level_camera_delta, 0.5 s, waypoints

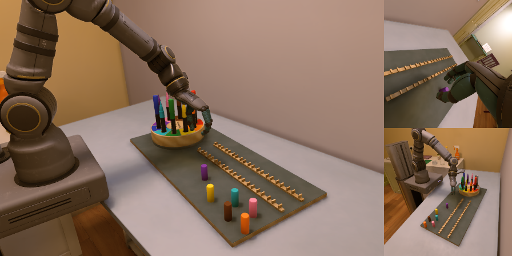R -5 341 769, 0 100 0, 78 0 -62, 32, tips 13 17 105, 18 62 105, 4 62 105. Base. Camera 474, -3 40 92, 100 7 0

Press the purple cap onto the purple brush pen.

R512555427500502500501t500500500i500500500m500500500 B500500500
